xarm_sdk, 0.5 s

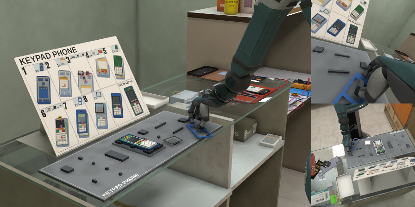R 534 -155 3, 24 19 -95, 74 -67 5, 7, tips 19 31 106, 18 61 108, 7 44 68. Camera 74 1033 534, 43 -84 -33, -89 -45 -1
arm.set_servo_cartesian([534.5, -155.3, 3.3, 176.8, -17.6, 48.9])
arm.set_gripper_position(59)
arm.move_thumb(18.5, 31.1, 106.1)
arm.move_index(17.9, 61.3, 107.7)
arm.move_middle(6.6, 44.2, 68.4)

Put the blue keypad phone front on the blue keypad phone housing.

arm.set_servo_cartesian([535.7, -156.8, 5.2, 177.2, -7.9, 59.9])
arm.set_gripper_position(33)
arm.move_thumb(17.7, 31.3, 105.5)
arm.move_index(18.9, 57.3, 106.8)
arm.move_middle(6.6, 43.7, 68.7)
